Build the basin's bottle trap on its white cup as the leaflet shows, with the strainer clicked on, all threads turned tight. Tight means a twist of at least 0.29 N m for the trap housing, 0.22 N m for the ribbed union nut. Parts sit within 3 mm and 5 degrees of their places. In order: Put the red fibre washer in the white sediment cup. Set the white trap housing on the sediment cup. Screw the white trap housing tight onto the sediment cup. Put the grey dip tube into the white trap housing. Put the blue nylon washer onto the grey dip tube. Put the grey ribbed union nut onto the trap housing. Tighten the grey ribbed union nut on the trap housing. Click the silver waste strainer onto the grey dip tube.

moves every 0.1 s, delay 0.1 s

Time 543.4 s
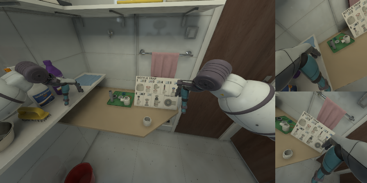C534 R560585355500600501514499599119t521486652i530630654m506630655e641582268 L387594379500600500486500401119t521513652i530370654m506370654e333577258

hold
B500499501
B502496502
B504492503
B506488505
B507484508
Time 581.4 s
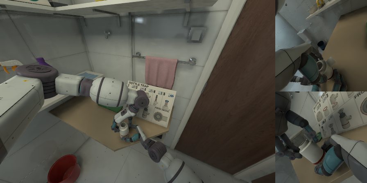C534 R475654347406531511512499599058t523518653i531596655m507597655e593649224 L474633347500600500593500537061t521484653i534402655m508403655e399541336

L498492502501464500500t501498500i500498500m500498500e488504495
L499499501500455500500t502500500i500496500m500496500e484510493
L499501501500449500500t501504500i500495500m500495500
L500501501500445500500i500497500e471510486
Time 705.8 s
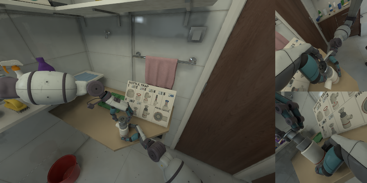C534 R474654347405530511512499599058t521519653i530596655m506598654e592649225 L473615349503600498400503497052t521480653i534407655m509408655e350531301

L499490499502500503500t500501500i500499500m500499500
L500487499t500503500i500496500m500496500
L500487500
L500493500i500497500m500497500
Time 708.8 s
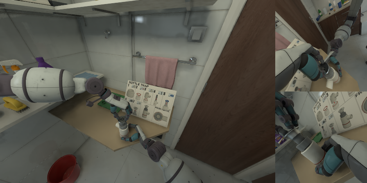C534 R474653347405530511512500599058t521519653i530596655m506598654e592649225 L473611349501600500400501497028t521466653i533418655m509418655e350528300

hold
Rt500532493i500479497m501488498 L499496500500500501500
Rt500515498i500491499m500495499 L499489499t500504500i500496500m500496500
R500500501t499500500i499500500m499500500 L497480493t500508500i500493500m500493500
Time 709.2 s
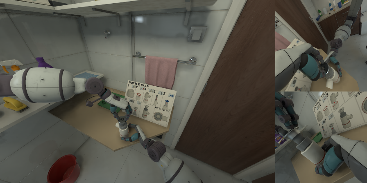C534 R474654347405530511512500599058t521519653i530597655m506598654e592649224 L473609349500600501400500497028t521466653i533417655m509417655e349528299

Rt500499500i500501500m500501500 L494475485t500510500i500491500m500491500
R500500500i500501500m500501500 L491475478t500511500i500490500m500490500
R501500500t500501500i500501500m500501500 L489478474499500500500t500511500i500490500m500490500
R504499500t500499500i500502500m500502500 L490481476t500511500i500489500m500489500
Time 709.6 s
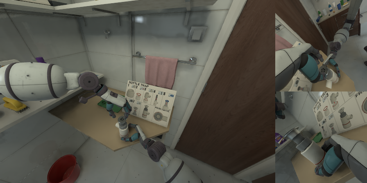C534 R474654347405530511512499599062t522516653i530598655m506599654e592649225 L471600343500600501400500497048t521476653i533408655m509407655e345526294

R508498499t499495500i500505500m500506500 L493483481t500510500i500490500m500490500
R514497499t500491500i500508499m500509500 L496490489
R518496498t500491500i500509499m500510500
R523494498t500492500i500510500m500510500
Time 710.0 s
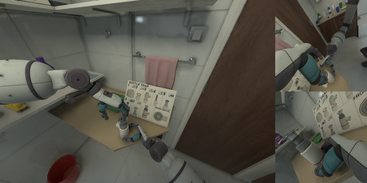C534 R477653347405530511512499599073t521511653i530604655m506605654e596648224 L467593335500600501400500497073t521489653i534395655m509395655e340527286

R526494498t500492500i500510500m500510500
R526494498t500492500i500508500m500509500
R523494497m500505500
R518495497m500501500
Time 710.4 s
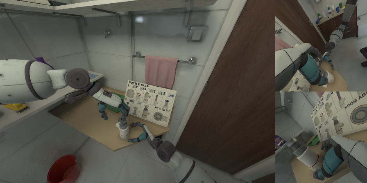C534 R489650346405530512512499599098t521499653i530617655m506619655e609641223 L467593335500600500400500497075t521489653i534394655m509394655e340527286

R513497498m500498500
R507499500
Rm500499500
hold
